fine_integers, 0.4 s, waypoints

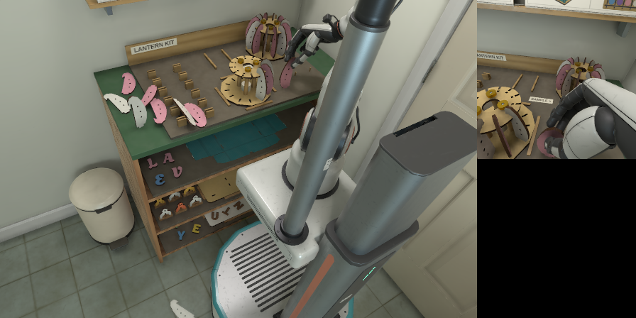R 515 -249 997, 8 48 -87, 98 -19 -1, 15, tips 21 48 176, 33 84 178, 9 85 178, -14 57 94, -30 56 84. Base. Camera -336 526 1699, 55 -37 -75, -49 -87 7
51466,-24907,99677,-21259,-17512,-5471,1517,2093,4817,17635,3341,8438,17796,894,8491,17830,-1396,5709,9403,-3026,5556,8425,0,0,0

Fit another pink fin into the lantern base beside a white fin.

51415,-24688,100932,-24144,-19965,-286,1541,2103,4852,17641,3340,8445,17795,893,8499,17827,-1415,5718,9342,-2990,5545,8427,10,-10,0
